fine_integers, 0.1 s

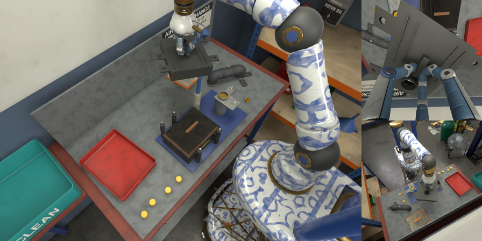R 590 -17 1185, -1 -1 -100, 55 83 -1, 6, tips 0 -20 146, 7 4 144, -3 4 145. Base. Camera 160 459 1725, 36 -39 -85, -73 -69 1
58978,-1695,118481,-9011,-30042,137,614,0,-1966,14647,655,450,14373,-347,439,14528,0,0,0

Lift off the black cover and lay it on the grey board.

63356,980,116252,-7581,-30525,110,1469,0,408,13373,-1513,-887,12597,2115,-1243,12342,-4,-7,2
